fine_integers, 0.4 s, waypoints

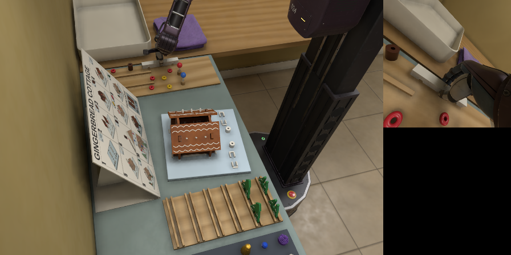R 509 -262 880, 0 -4 -100, -5 -100 4, 18, tips 13 23 105, 20 52 106, 5 54 106, -8 34 56, -18 33 50. Base. Camera 702 751 1750, -20 -58 -79, -96 27 5
50906,-26208,87959,30985,-836,89,1764,1266,2281,10454,2010,5214,10605,549,5397,10564,-828,3373,5579,-1777,3282,5047,0,0,0

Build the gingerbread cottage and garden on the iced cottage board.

50910,-26187,87939,30987,-833,88,53,1467,4296,9753,1898,4454,10254,461,4472,10144,-828,3374,5236,-1693,3286,4698,2,4,0
